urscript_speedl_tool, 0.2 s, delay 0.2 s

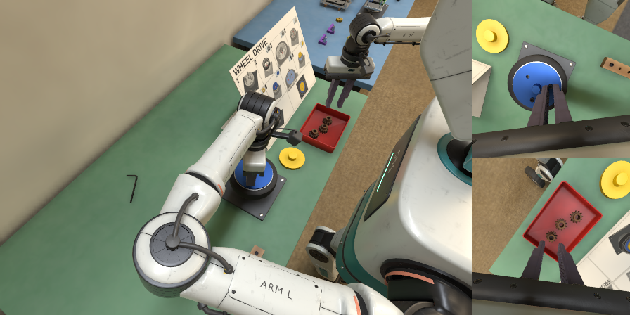R 332 636 666, 0 100 0, -100 0 3, 28. L 40 624 365, 0 100 0, -3 0 -100, 11. Base. Camera 730, 0 82 57, 100 0 0

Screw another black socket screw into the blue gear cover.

speedl(in_tool([0.000, 0.000, 0.000, 0.00, 0.00, 0.00]), a=5) # right
rq_move(199) # right
speedl(in_tool([-0.011, -0.077, 0.002, 0.00, 0.00, 0.00]), a=5) # left
rq_move(234) # left
set_base([0.000, 0.000, 0.00])
